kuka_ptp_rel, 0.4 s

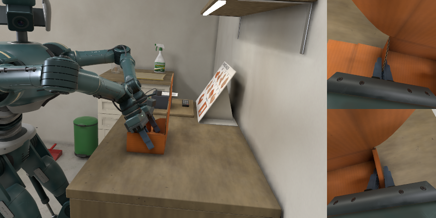R joints 102 27 -114 104 -119 71 -94, 542 -115 39, 54 -12 -83, -5 -99 11, 15. L joints 99 29 -113 104 -122 63 -93, 544 97 22, 55 -1 -84, -1 -100 1, 3. Torso joints 366. Base. Camera 640 -1056 449, -6 96 -28, 100 8 5

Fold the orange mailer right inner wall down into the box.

R: PTP_REL {A1 -0.78, A2 -0.26, A3 -0.83, A4 -0.18, A5 -1.02, A6 -0.55, A7 0.89}
R: GRIP(13.6)
L: PTP_REL {A1 -0.09, A2 -0.01, A3 -0.03, A4 -0.05, A5 -0.07, A6 -0.05, A7 0.01}
L: GRIP(0.0)
